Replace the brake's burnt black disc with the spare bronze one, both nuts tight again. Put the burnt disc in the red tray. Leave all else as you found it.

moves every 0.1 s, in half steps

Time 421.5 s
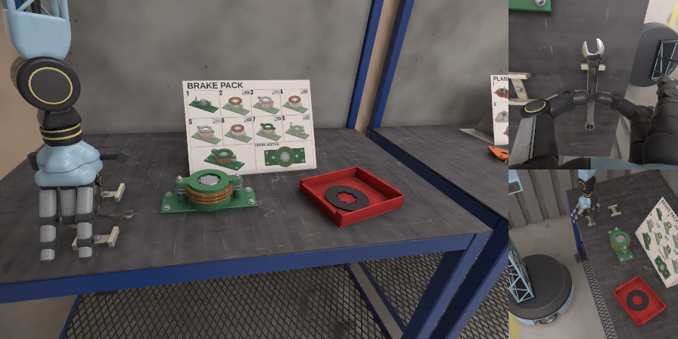C530 R419599361500600500518500402005t500483658i530613666m500511660r470612667e431414362

R500538500e519540514
R500538500e514540513
R500530500e512532509
Re509516504
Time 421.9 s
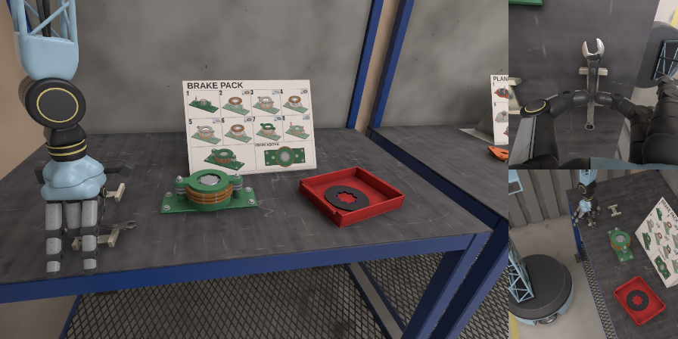C530 R419606361500600500518500402005t500483658i530613666m500511660r470612667e433421365

hold
R500498500
hold
hold
hold
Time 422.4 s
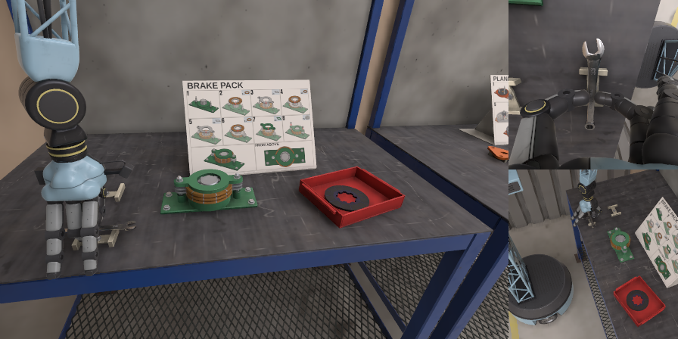C530 R419606361500600500518500402005t500483658i530613666m500511660r470612667e434422365

hold
R501502497
R501506497501498502500
R501508497
R501508497
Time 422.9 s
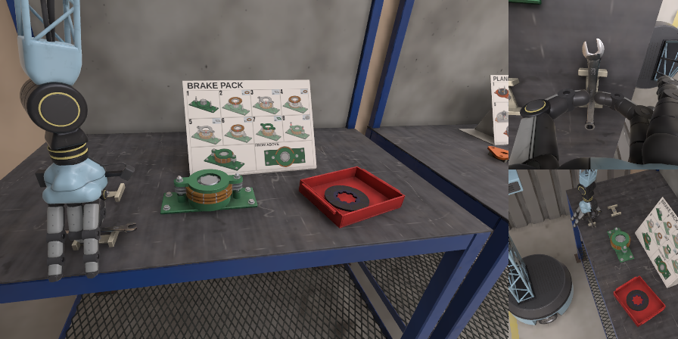C530 R420607361499600500519500402005t500483658i530613666m500511660r470612667e436423365

R499508498
R499508498
R500508500
R501508502
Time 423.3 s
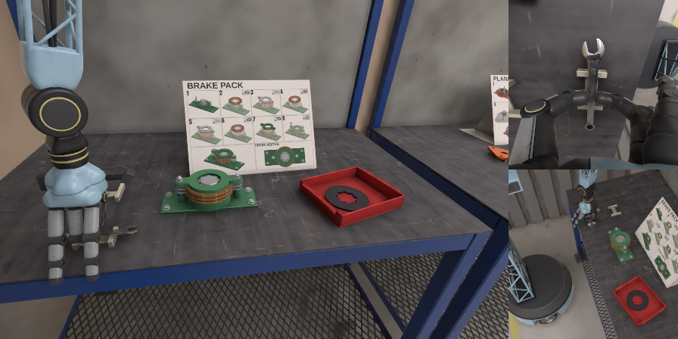C530 R420609361499600500519500402005t500483658i530613666m500511660r470612667e437425366

R501506502
R500506500
hold
R500500500
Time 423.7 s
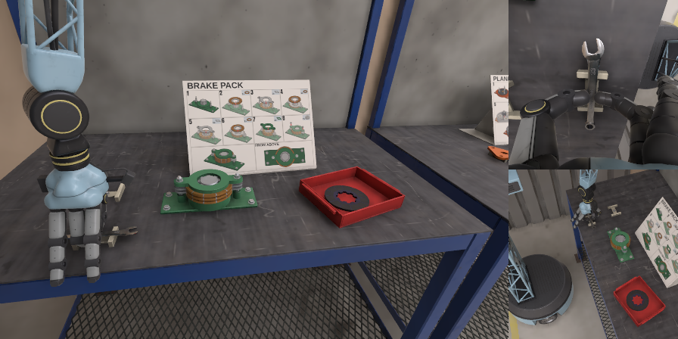C530 R420609361499600500519500402005t500483658i530613666m500511660r470612667e438426366

hold
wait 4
Ri500501499m500496499
Rt500502499m500498499r500503498
Rt500499500i500500501m500499500r500501500
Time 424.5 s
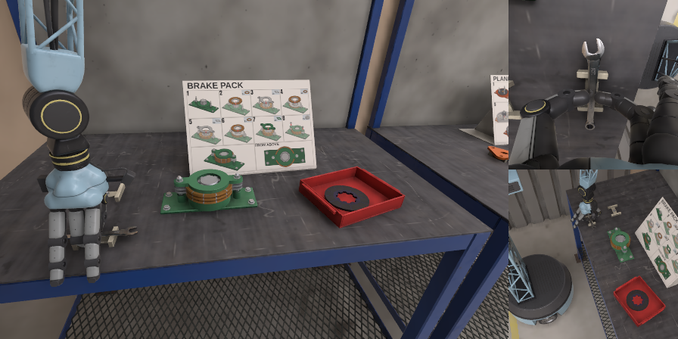C530 R420609361499600500519500402006t500483658i530613666m500511660r470613667e437426366

Rm500501500
Ri500499501
Rt500498500m500502500r500498502
R500498500t500499500m500501500r500497502
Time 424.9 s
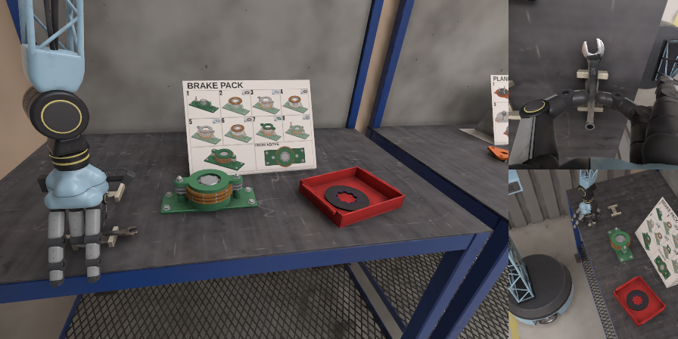C530 R420610361499600500519500402008t500481658i530613667m500513660r470612667e437426366

R500488500t500496500m500503500
R500474500t500499500i500506495m500503500r500507495
R500466500t500496500i500509493m500506500r500512491
R499460498t500494500i500509493m500508500r500511491
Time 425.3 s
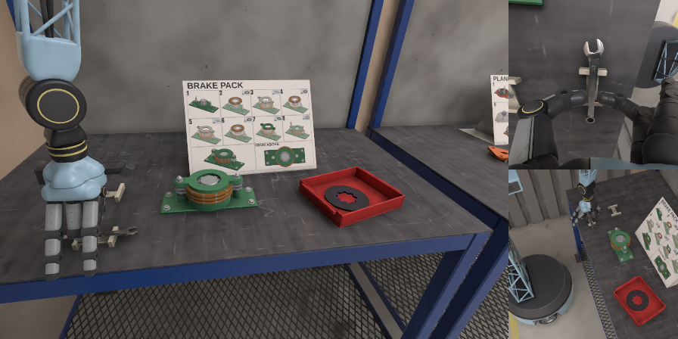C530 R420604361499600500519501402016t500478658i530619662m500517660r470619662e437422365

R501448497t500490501i500506495m500510500r500507494
R502432499502500499500t500499500i500503497m500501500r500504496
R502420495504500500500t500499500m500501500r500505496
R501416490509500500500t500497500i500504496m500503500r500504496
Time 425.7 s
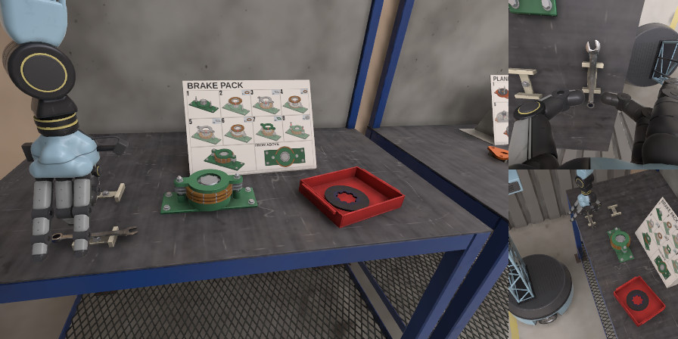C530 R420590360500600503519503402025t500474658i530621661m500522660r470623659e436409360

R502414487514500501500t500492501m500508500
R503414485522500502500t500490501i500505496m500511500r500501499
R504412482524500502500t500488506i500505496m500511504
R504414482524500502500t500488511i500503497m500511509
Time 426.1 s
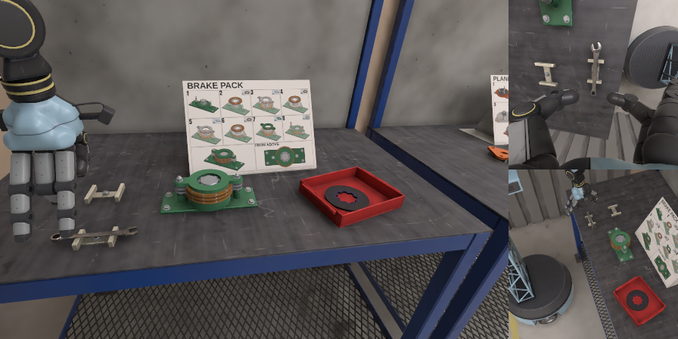C530 R420573357499599517519517403049t500463662i530625657m500535663r470625657e451395351

R501428486520500503500t500488514m500510512
R499446489515500503500t500488512m500507511
R499472494t500489507i500503497m500511509
Rt500489503m500511505
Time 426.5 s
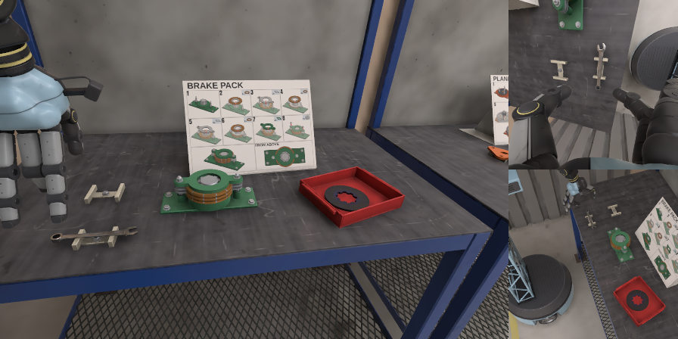C530 R420563355498597526518526405078t500447676i530622659m500548677r470624657e460387344

R500500500t500490500m500512502
Rt500489500m500511501
Rt500489499m500511500
Rt500489500m500511500
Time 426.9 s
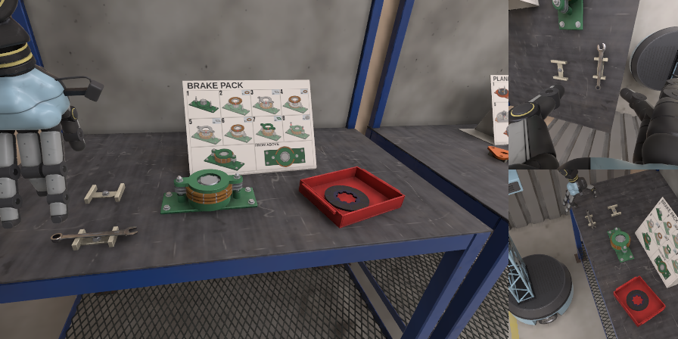C530 R420563356498597526518526405105t500434676i530622659m500562678r470624657e460387344

Rt500488500m500511500
Rt500490500m500512500
Rt500489500m500512500
Rt500489500m500511500
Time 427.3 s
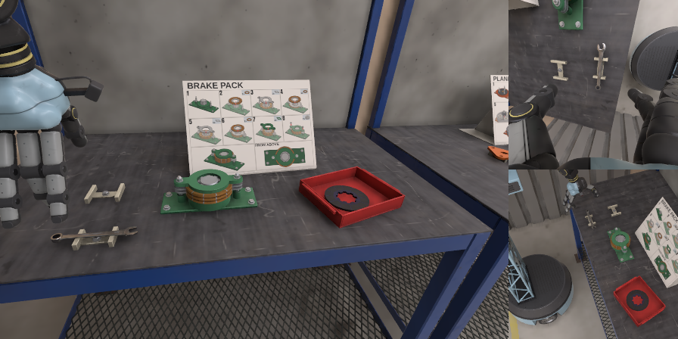C530 R420563356498597526518526405133t500421676i530622659m500577678r470624657e460387344

Rt500490500m500511499
Rt500489500m500510500
Rm500508500
Rt500495499
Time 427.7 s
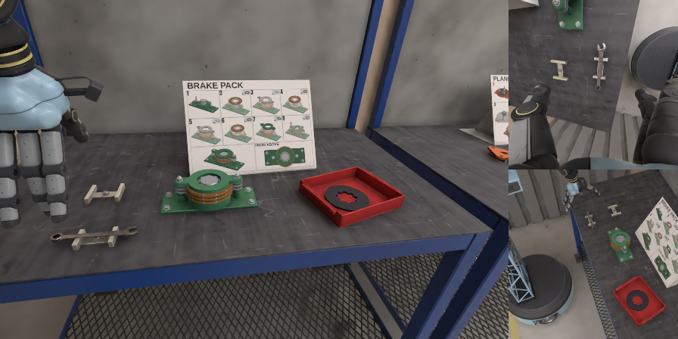C530 R420563356498597526518526405152t500409676i530622659m500590678r470624657e460387344

Rt500498500
hold
Rt500499500
hold
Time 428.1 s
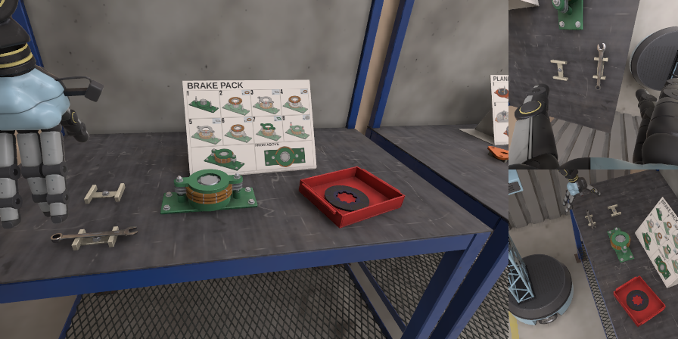C530 R420563356498597526518526405152t500407676i530622659m500591678r470624657e460387344

hold
hold
hold
hold
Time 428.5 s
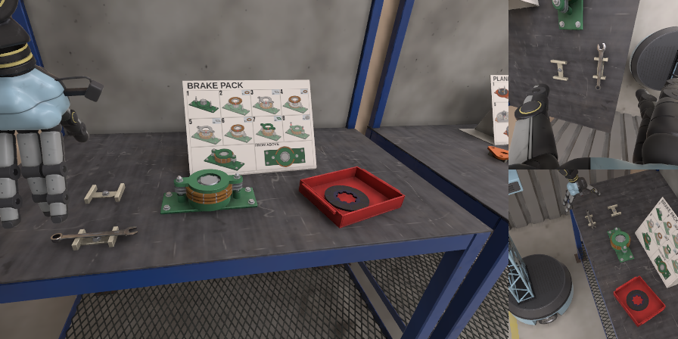C530 R420563356498597526518526405152t500408676i530622659m500591678r470624657e460387344

done
